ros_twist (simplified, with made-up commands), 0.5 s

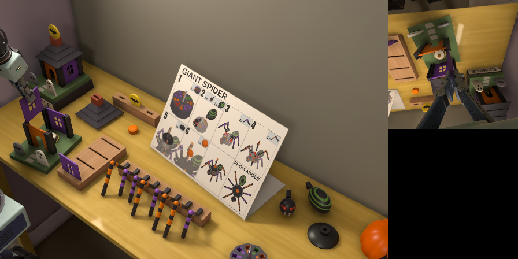R 392 190 188, 28 2 -96, -9 100 -1, 3. Base. Camera -306 -869 1131, 61 40 -68, 55 -84 0

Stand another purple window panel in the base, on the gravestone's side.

twist: {linear: {x: 0.000, y: 0.000, z: -0.095}, angular: {x: 0.00, y: 0.00, z: 0.00}}
gripper: {position: 0.000}
cmd_vel: {linear: {x: 0.000, y: 0.000}, angular: {z: 0.000}}
